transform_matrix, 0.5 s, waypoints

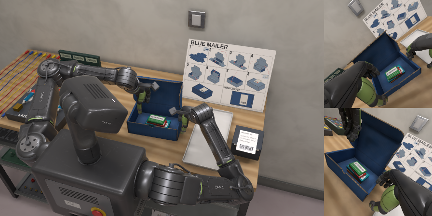R 473 -150 938, 0 25 -97, 94 32 8, 52, tips 15 13 124, 21 80 125, 4 81 125, -13 81 122, -27 83 109. L 449 13 1033, -6 0 -100, -100 -1 6, 60, tips 15 -7 124, 21 -81 125, 4 -83 125, -12 -84 122, -27 -89 109. Base. Camera -419 -379 1868, 70 25 -67, 31 -95 -3
right matrix: -0.335 0.942 -0.002 0.473 0.912 0.324 0.252 -0.150 0.238 0.083 -0.968 0.938; gripper: 0.052; thumb: 0.015 0.013 0.124; index: 0.021 0.080 0.125; middle: 0.004 0.081 0.125; ring: -0.013 0.081 0.122; little: -0.027 0.083 0.109
left matrix: 0.010 -0.998 -0.058 0.449 -1.000 -0.009 -0.005 0.013 0.004 0.058 -0.998 1.033; gripper: 0.060; thumb: 0.015 -0.007 0.124; index: 0.021 -0.081 0.125; middle: 0.004 -0.083 0.125; ring: -0.012 -0.084 0.122; little: -0.027 -0.089 0.109
base: 0.000 0.000 0.000

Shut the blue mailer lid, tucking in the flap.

right matrix: -0.333 0.943 -0.002 0.473 0.912 0.323 0.252 -0.150 0.238 0.082 -0.968 0.922; index: 0.021 0.081 0.125; ring: -0.013 0.080 0.122
left matrix: 0.014 -0.998 -0.067 0.469 -1.000 -0.014 -0.004 0.019 0.003 0.067 -0.998 1.133; gripper: 0.040; thumb: 0.015 -0.020 0.124; index: 0.021 -0.074 0.125; middle: 0.004 -0.074 0.125; ring: -0.012 -0.075 0.122; little: -0.027 -0.076 0.109
base: 0.000 0.000 0.001
